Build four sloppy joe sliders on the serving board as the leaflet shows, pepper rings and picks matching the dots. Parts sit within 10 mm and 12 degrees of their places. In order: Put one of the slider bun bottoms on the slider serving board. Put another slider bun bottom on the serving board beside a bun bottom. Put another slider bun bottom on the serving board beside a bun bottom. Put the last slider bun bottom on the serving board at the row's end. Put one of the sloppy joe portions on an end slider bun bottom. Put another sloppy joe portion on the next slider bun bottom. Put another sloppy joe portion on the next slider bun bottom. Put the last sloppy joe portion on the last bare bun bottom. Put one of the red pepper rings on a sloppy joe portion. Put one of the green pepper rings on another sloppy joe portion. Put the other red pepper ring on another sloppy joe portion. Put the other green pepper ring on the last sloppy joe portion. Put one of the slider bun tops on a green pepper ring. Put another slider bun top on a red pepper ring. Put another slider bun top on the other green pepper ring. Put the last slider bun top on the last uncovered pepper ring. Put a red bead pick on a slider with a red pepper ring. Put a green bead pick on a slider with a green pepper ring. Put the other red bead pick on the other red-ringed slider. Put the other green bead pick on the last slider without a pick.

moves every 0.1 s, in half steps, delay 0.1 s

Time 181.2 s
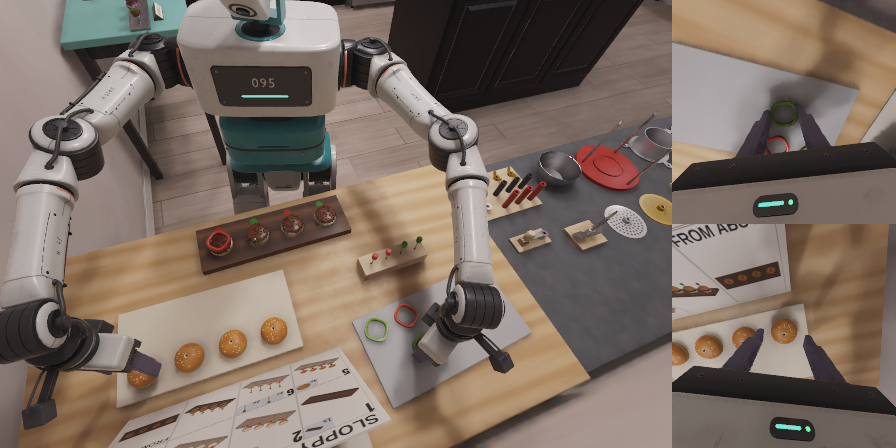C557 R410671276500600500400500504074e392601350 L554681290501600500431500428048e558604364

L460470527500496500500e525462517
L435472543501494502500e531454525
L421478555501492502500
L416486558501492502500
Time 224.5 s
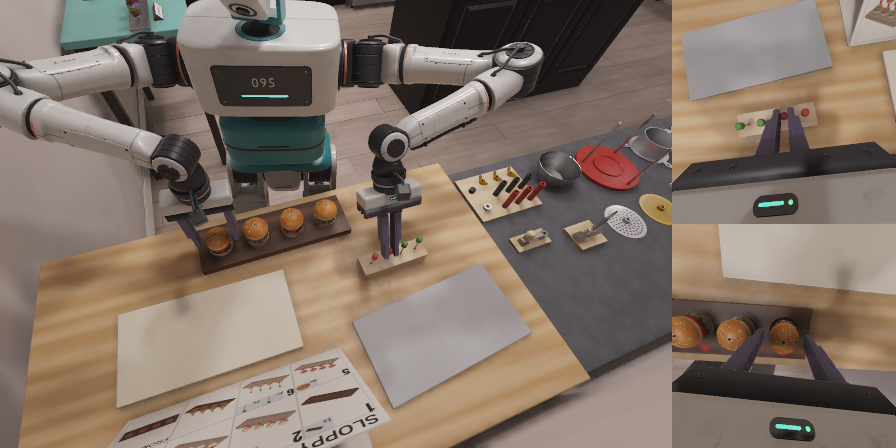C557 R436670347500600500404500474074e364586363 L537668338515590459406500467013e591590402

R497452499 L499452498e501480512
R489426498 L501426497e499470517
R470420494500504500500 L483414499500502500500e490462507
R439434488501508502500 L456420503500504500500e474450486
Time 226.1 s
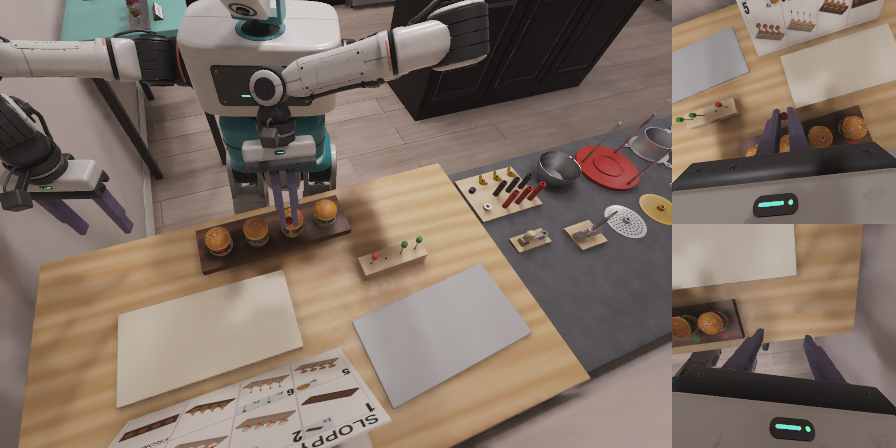C557 R389645338500600500400500493074e337589390 L475644343508589456401501483013e538562374

L397500508499510503500e409498489
L396500509499508503500
L397500508498508501500
L402504508498508501500
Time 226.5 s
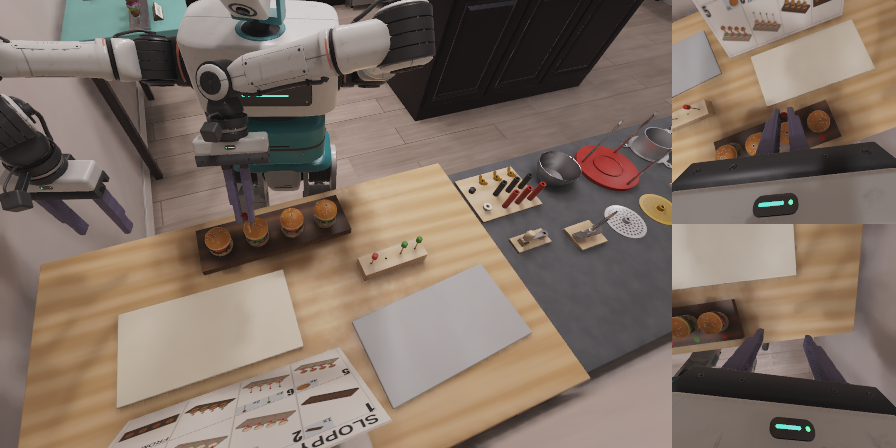C557 R389645338500600500400500493074e337589390 L452644345505589455401501489013e517562372

L420506505498508501500
L449510503
L477508501
L493504500
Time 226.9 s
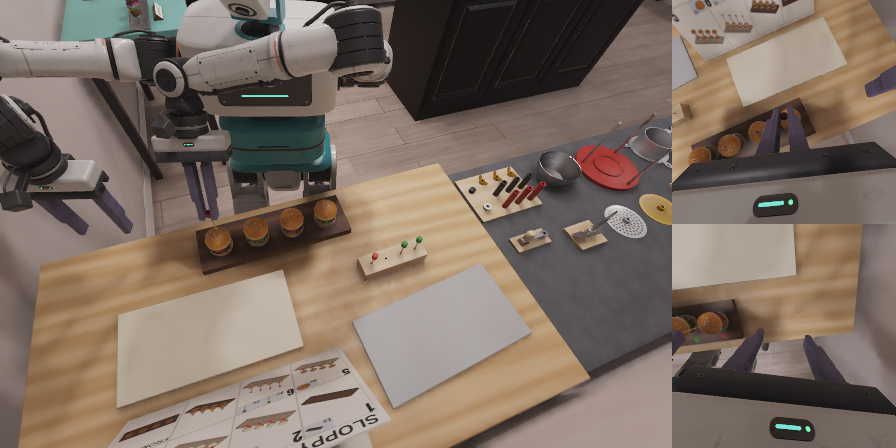C557 R389645338500600500400500493074e337589390 L436646346504589454400501493013e506565372

hold
L500500500500502500500
hold
hold
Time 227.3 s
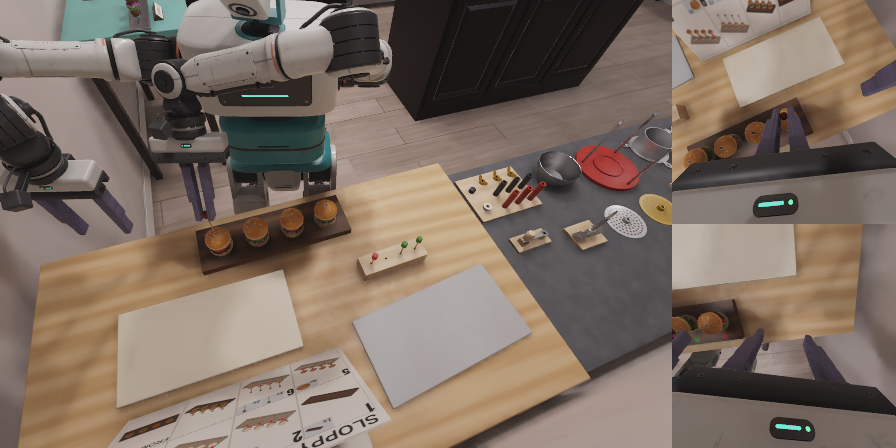C557 R389645338500600500400500493074e337589390 L436646346503589454400500494013e506565372

L502506499
L502514499500498500500
L499524498
L499530498
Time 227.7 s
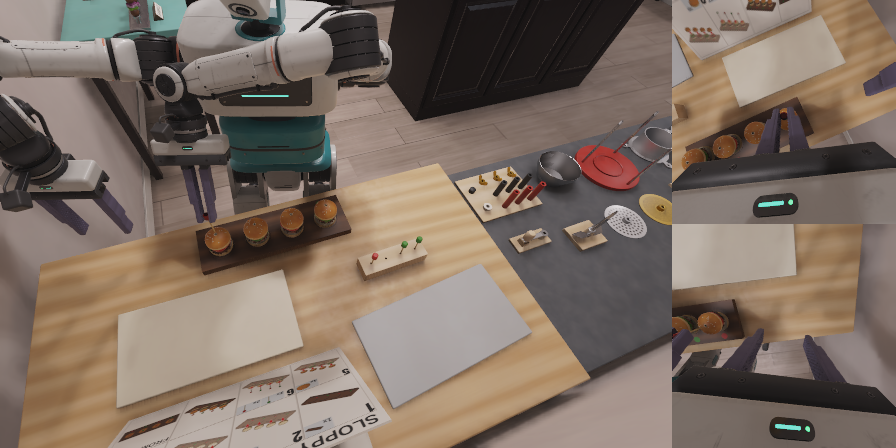C557 R389645338500600500400500493074e337589390 L436649346503589454400500494013e505566371

L500536500
L501536502
L500528500
L500518500501500502516
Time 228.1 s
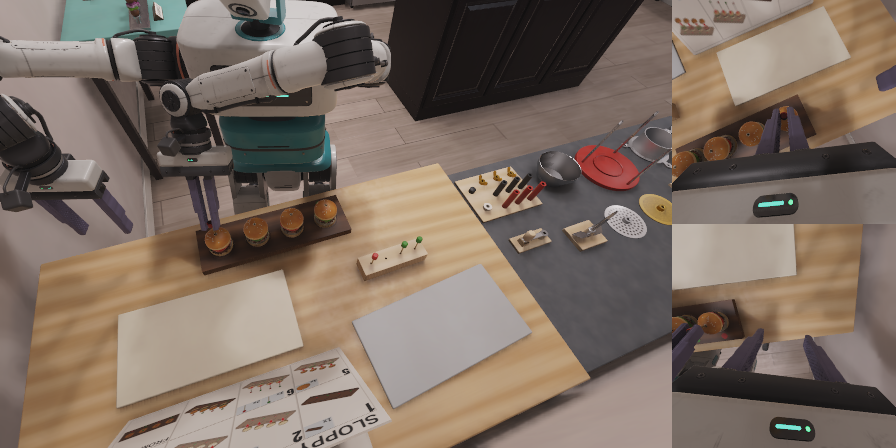C557 R389645338500600500400500493074e337589390 L436656346503589454400500493013e504569370

L500510500
hold
hold
hold
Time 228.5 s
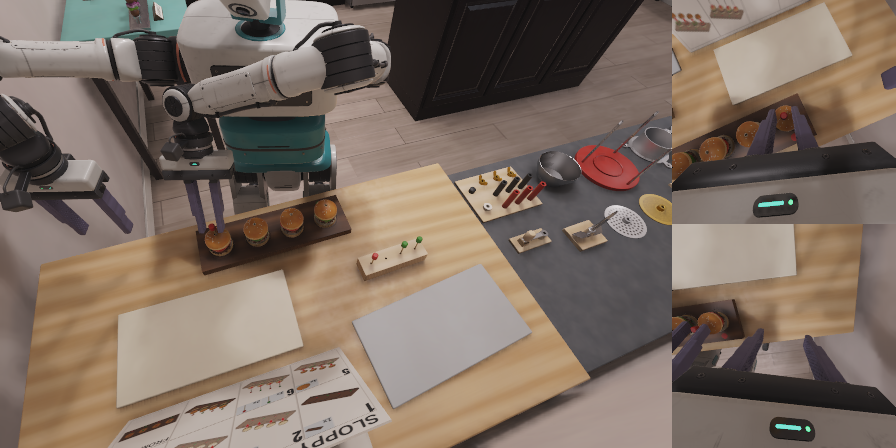C557 R389645338500600500400500493074e337589390 L436658346503589454400500494029e504570369

hold
L500496500
L500484500
L503466501
L513438498
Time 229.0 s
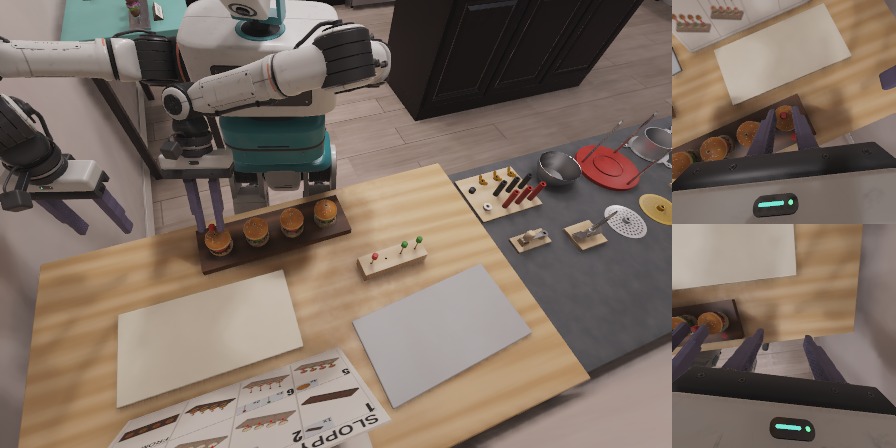C557 R389645338500600500400500493074e337589390 L436655346503589454400500494029e505568370

L528418496500498500500e538460518
L555428492500496500500
L580450490502494499500
L597478486502492499500
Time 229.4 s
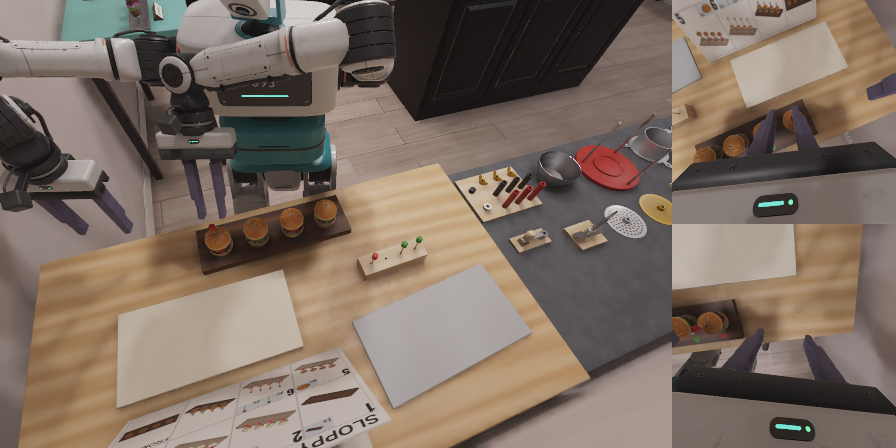C557 R389645338500600500400500493074e337589390 L445640345503589454400499492029e518561373

L604502486502492499500
L606516490500492500500
L605518493500492500500e592504516
L605518495502490499500
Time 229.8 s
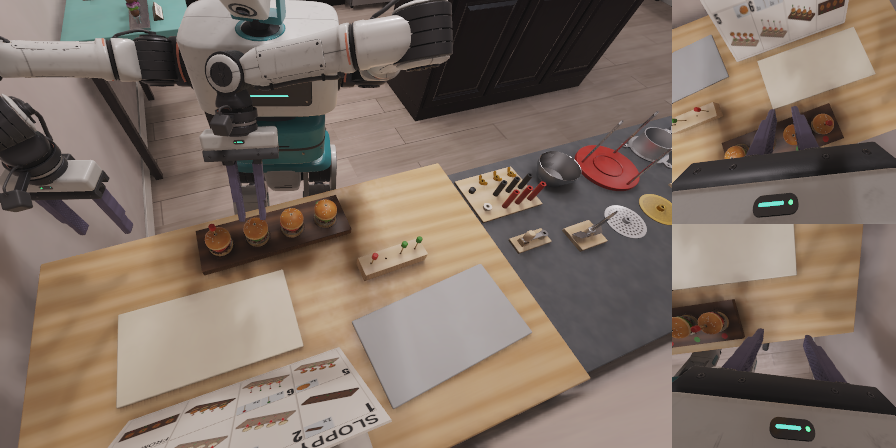C557 R389645338500600500400500493074e337589390 L468640342505589455401499486029e540562374

L605516495501490497500
L606518497501492497500
L605518500502492499500
L606518501502492499500e590526546
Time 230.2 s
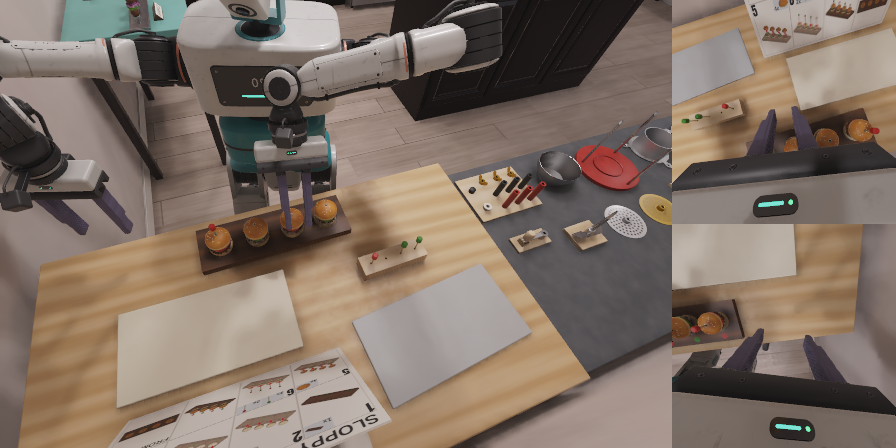C557 R389645338500600500400500493074e337589390 L491644341508589456402499480029e561566381

L605518502502492499500e586528553
L604516505502492499500e584536557
L604516505502492499500e581542564
L605518507501492497500e577548569
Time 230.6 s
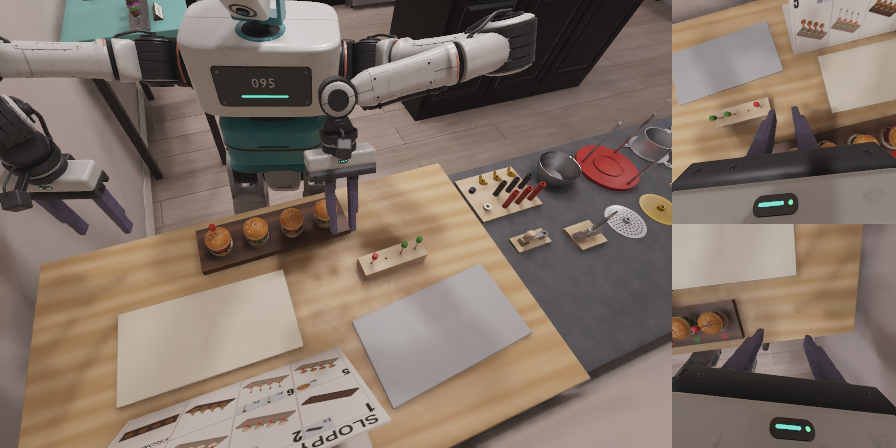C557 R389645338500600500400500493074e337589390 L514648342510590457403499475029e581575394

L606518509501490497500e569552575
L605516510500490500500
L604516512500492500500
L601518515501492497500
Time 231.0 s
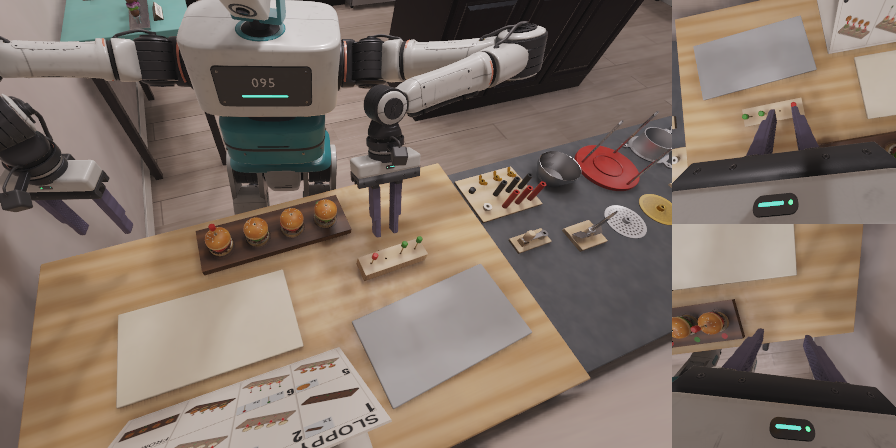C557 R389645338500600500400500493074e337589390 L538652344513590458405499469029e595589413

L593520513501492497500
L569520510
L542516506502496499500
L519508504
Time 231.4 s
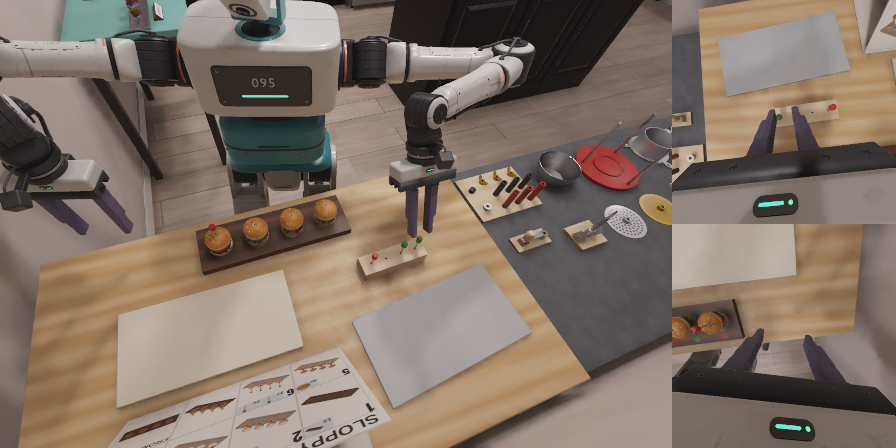C557 R389645338500600500400500493074e337589390 L555656346514590459406499465029e600601426

L506502501
hold
hold
L497512499499500498500
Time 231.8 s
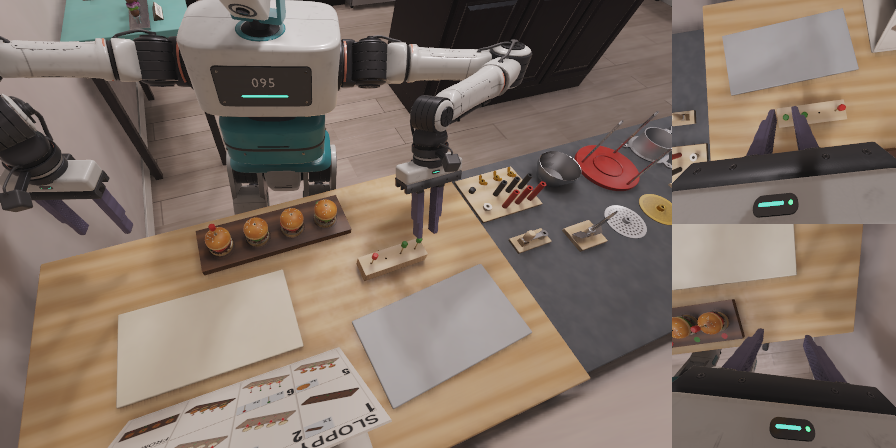C557 R389645338500600500400500493074e337589390 L557657347515590460407500464029e600601426

L494526499
L494536499
L497536499
L500532500
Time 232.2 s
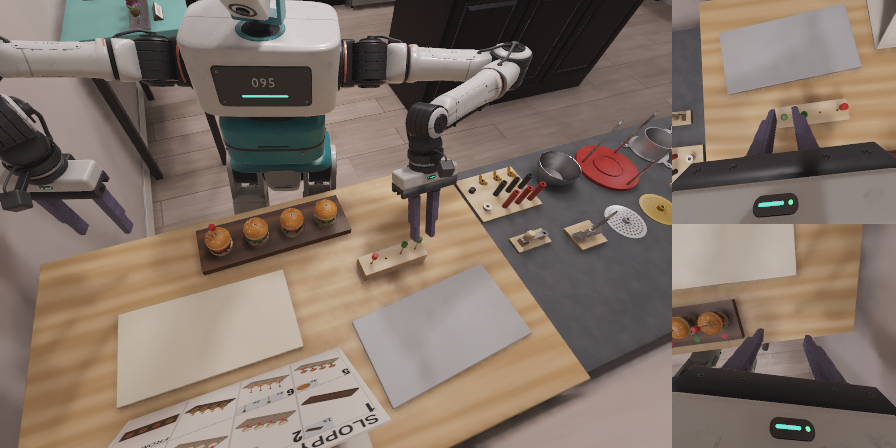C557 R389645338500600500400500493074e337589390 L556663346516590459407500464029e600602425

L500526500
L500516500
L500510500
hold
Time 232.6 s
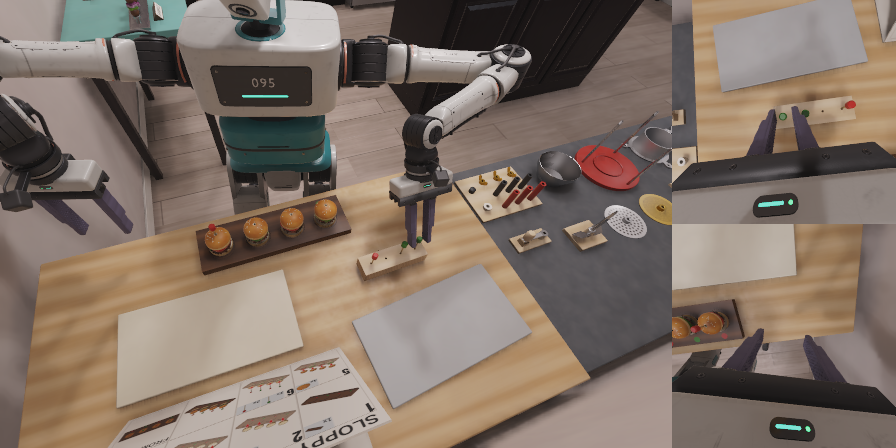C557 R389645338500600500400500493074e337589390 L556668346516590459407500464029e600603425

hold
L500500500500500500481
hold
hold
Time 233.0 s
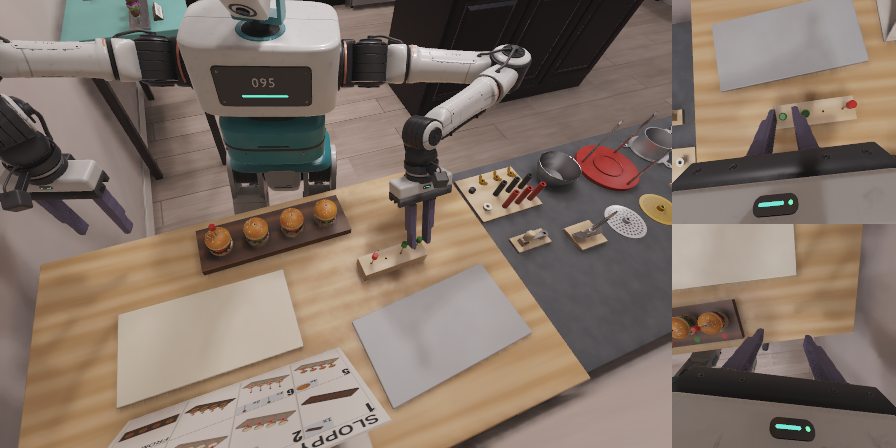C557 R389645338500600500400500493074e337589390 L556668346516590459407500464028e600603425

hold
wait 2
L500498500
L500484500
L500466500
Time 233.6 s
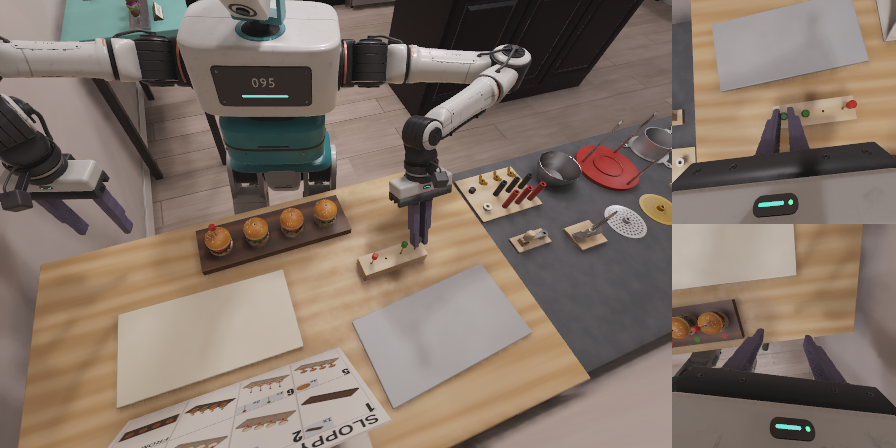C557 R389645338500600500400500493074e337589390 L556668346516590459407500464013e600603425

L499440503
L495416503
L474412498500498500500
L451422492502496499500
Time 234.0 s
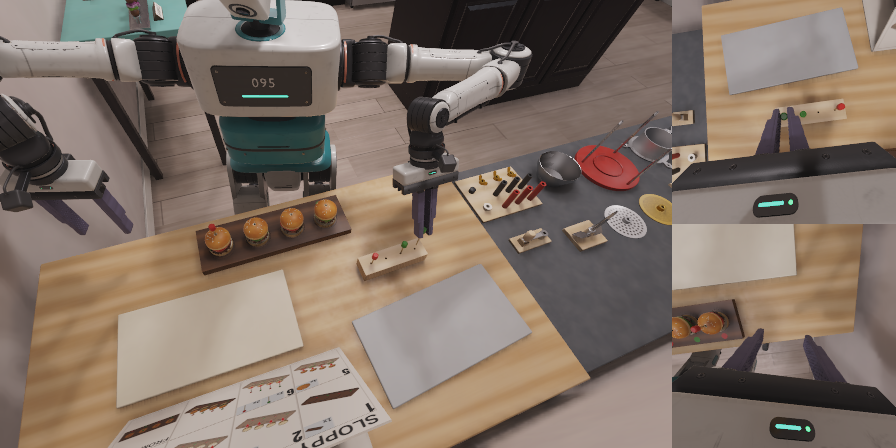C557 R389645338500600500400500493074e337589390 L555653347516590459407500464013e599598423

L426446487502496499500
L408470484501496502500e455418417
L400490487501496502500e443422413
L397498489501494502500e433432413
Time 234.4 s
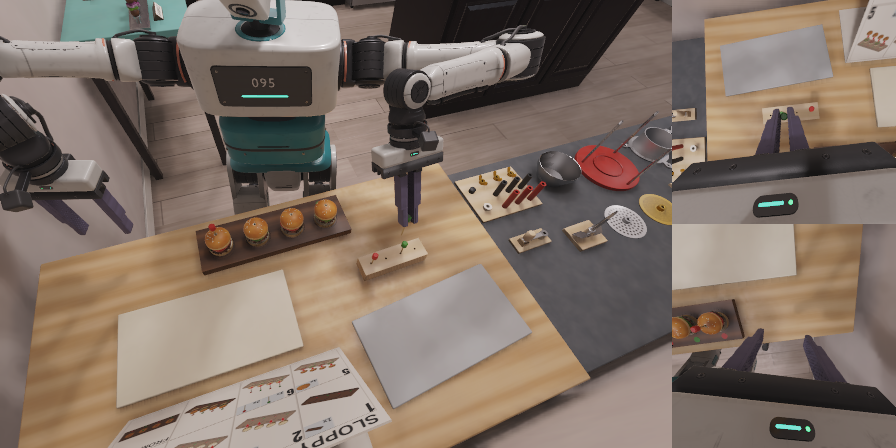C557 R389645338500600500400500493074e337589390 L538642344518590460408501460013e590581405

L396504492501494502500e425442415
L397504496501496502500e419452422
L397502501499496503500e415460429
L397502504499494503500e409466438
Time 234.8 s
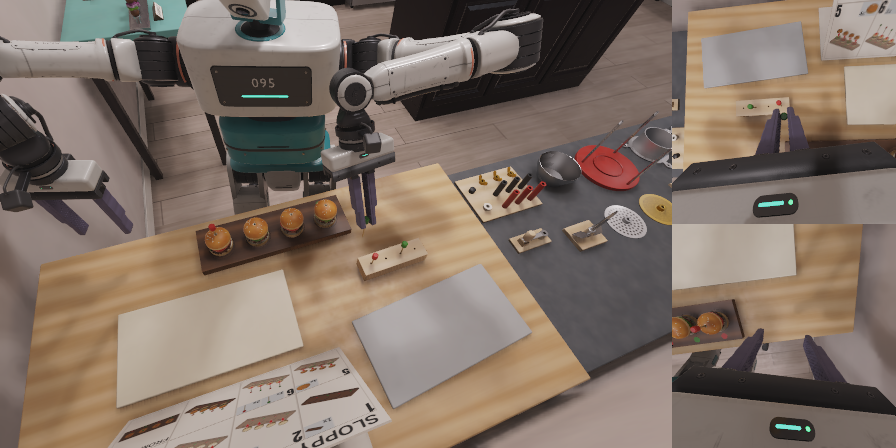C557 R389645338500600500400500493074e337589390 L515643343520590462410501456013e571569387

L398504505501494502500e403472444
L398502510501496502500e401476453
L399502514502496503500e402480461
L398504517502496503500
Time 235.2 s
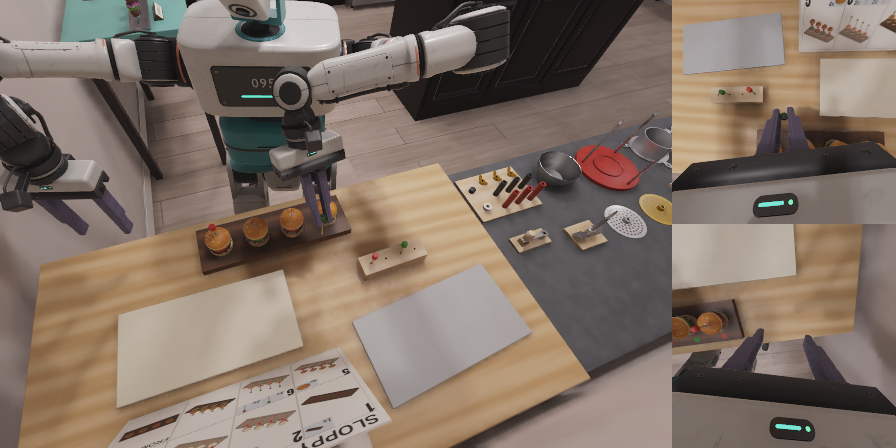C557 R389645338500600500400500493074e337589390 L492643345521591464412501452013e548563376

L398504520501496502500
L400504523501494502500
L405504527499494503500
L412506527499496503500
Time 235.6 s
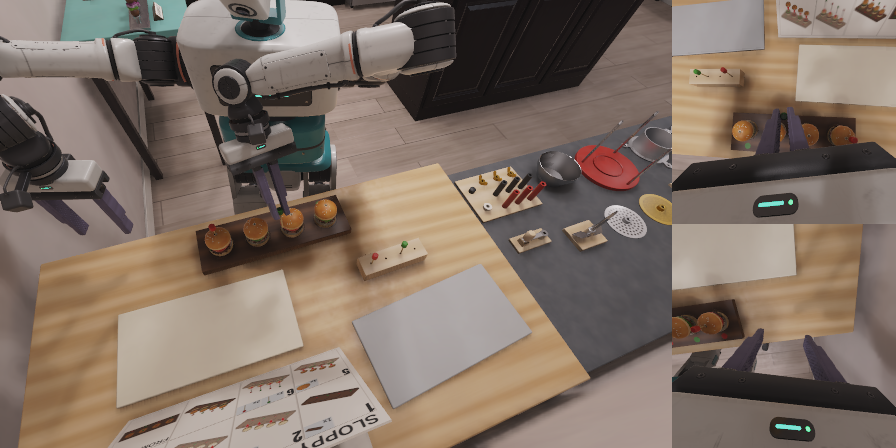C557 R389645338500600500400500493074e337589390 L470644350522591466415501448013e525562371

L437510520
L463510513501498502500e462500504
L484506506
L497502502
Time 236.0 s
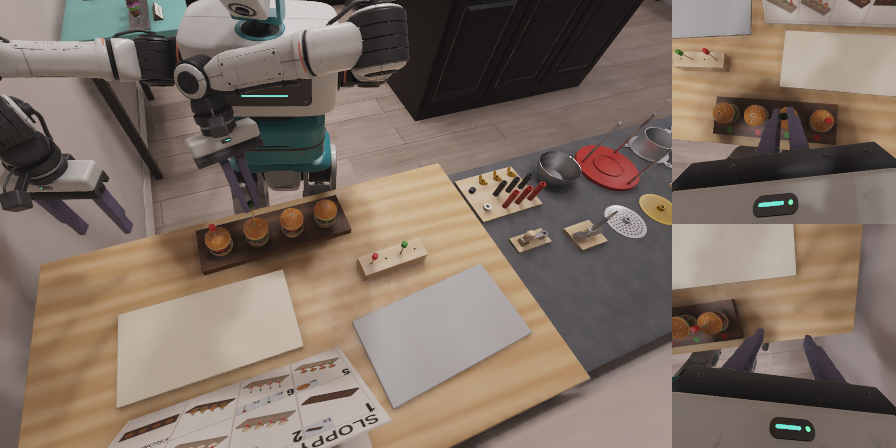C557 R389645338500600500400500493074e337589390 L458646354522592467416501446013e515563372

hold
hold
L499506498
L501514497498502501500
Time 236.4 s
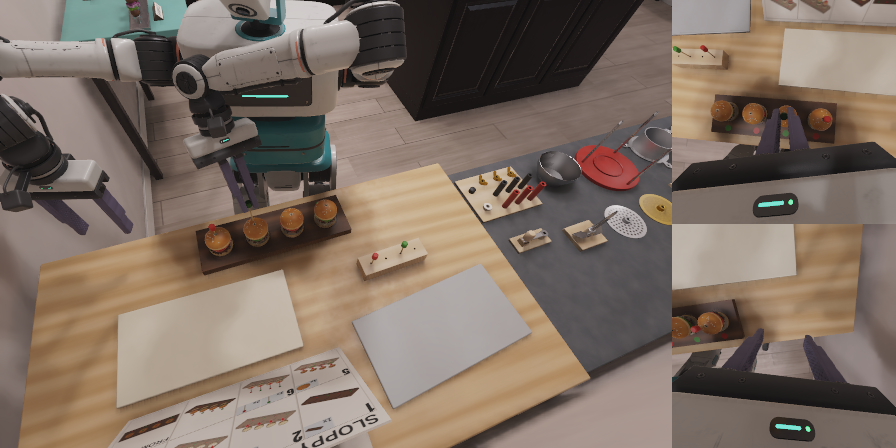C557 R389645338500600500400500493074e337589390 L458646354522592467416500446013e515563372

L501524497
L500532500
L498536501
L500536500
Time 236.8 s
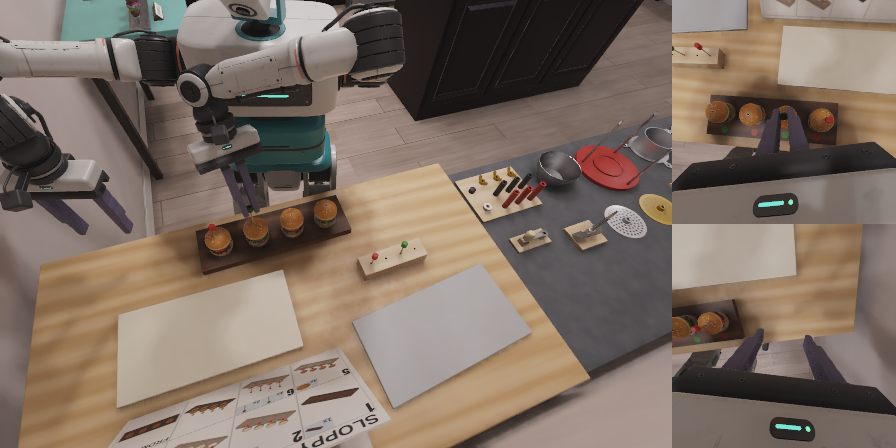C557 R389645338500600500400500493074e337589390 L458651354521592466415500447013e514565370

L502528499
L500520500500500500516
hold
L500502500
